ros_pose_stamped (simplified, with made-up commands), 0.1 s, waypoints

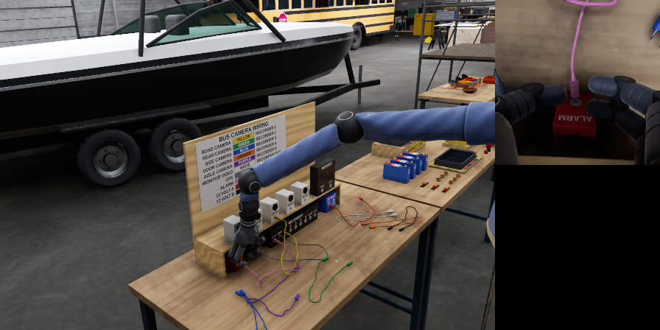R 980 -255 59, 13 -6 -99, 47 88 0, 22, tips 0 -24 159, 15 21 160, -15 21 160. Base. Camera 553 1134 1012, 26 -90 -35, -97 -26 -5
pose: {position: {x: 0.9796, y: -0.2546, z: 0.0590}, orientation: {x: 0.244, y: 0.967, z: -0.016, w: 0.069}}
gripper: {position: 0.0223}
thumb: {thumb_x: 0.0000, thumb_y: -0.0235, thumb_z: 0.1585}
index: {index_x: 0.0152, index_y: 0.0213, index_z: 0.1603}
middle: {middle_x: -0.0152, middle_y: 0.0214, middle_z: 0.1603}
base: {forward: 0.0000, left: 0.0000, turn_left: 0.000}

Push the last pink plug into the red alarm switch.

pose: {position: {x: 0.9778, y: -0.2544, z: 0.0642}, orientation: {x: 0.245, y: 0.967, z: -0.015, w: 0.067}}
gripper: {position: 0.0220}
thumb: {thumb_x: 0.0000, thumb_y: -0.0234, thumb_z: 0.1593}
index: {index_x: 0.0152, index_y: 0.0222, index_z: 0.1606}
middle: {middle_x: -0.0152, middle_y: 0.0206, middle_z: 0.1601}
